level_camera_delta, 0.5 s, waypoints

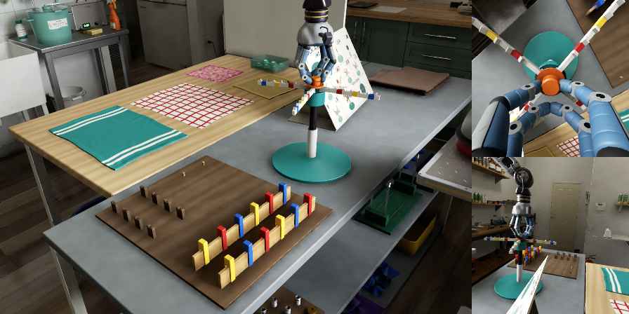R 201 370 1099, 1 100 0, -97 1 -24, 20, tips 18 -17 146, 18 19 146, -18 5 142, -18 -5 142. Base. Camera 1499, -2 49 87, 100 4 0

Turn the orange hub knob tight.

R518500494501631500486t500535479i500453468m500467475r500533475 B500500500
